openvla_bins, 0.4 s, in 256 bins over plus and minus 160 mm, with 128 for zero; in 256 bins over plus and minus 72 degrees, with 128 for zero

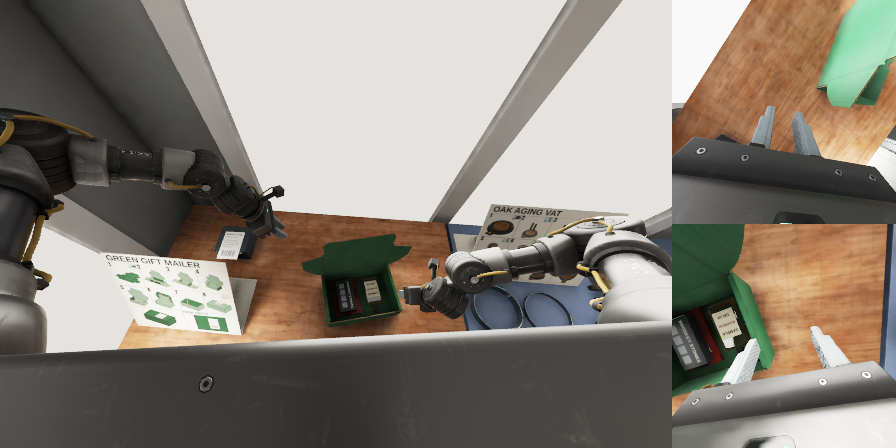R 251 221 732, -1 24 97, 100 -4 2, 72. L -171 21 715, 36 43 83, 29 79 -54, 26. Base. Camera 849, 0 -54 -84

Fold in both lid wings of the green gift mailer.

129 127 126 128 128 128 166 129 128 126 128 128 128 59 61 132 116
